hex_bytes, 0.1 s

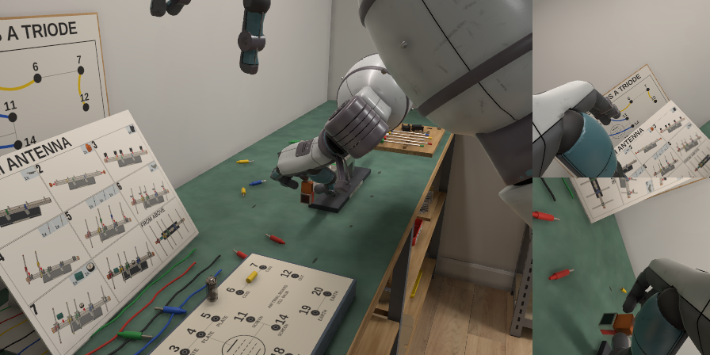R 90 400 956, 22 77 59, -92 -4 39, 20, tips 24 30 134, 25 86 135, 9 54 93. L -71 45 607, -34 91 25, 72 42 -54, 119, tips 21 14 152, 30 -130 154, 6 -130 154. Base. Camera 498, 0 37 93, 100 0 0

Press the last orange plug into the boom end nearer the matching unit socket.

800800800800800800DBB8008268008117DB800800800800800800800800800800000800800800800800800800800800800800800
